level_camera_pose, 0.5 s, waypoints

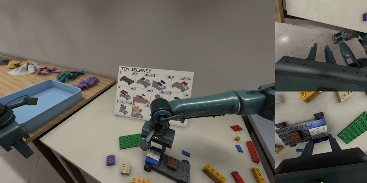R 74 440 260, 1 100 1, -90 1 43, 47. L -350 338 194, 0 100 0, 89 0 -46, 26. Base. Camera 488, 0 53 85, 100 0 0
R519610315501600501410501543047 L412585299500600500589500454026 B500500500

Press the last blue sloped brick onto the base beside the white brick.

R519610315500600501410500543037 L413585299500600500589500454026
